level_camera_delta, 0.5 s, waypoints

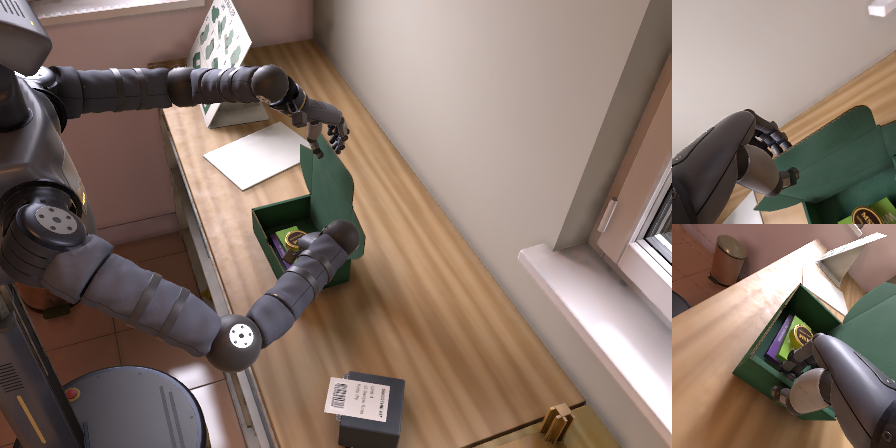R -17 1061 965, 0 100 0, -45 1 89, 6, tips 15 35 124, 22 56 126, 4 56 124, -12 55 121, -28 53 109. L 15 840 1129, 9 99 4, -91 10 -41, 24, tips 15 -27 124, 21 -66 126, 4 -67 125, -13 -68 121, -27 -69 109. Base. Camera 1945, 3 69 73, 100 -4 0

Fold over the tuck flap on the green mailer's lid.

R500499500500499501494t500507498i499496499m500500501r500499500l500499500 L500500498501500497481t500491500i500513500m500510500r500508500l500510500 B500500500
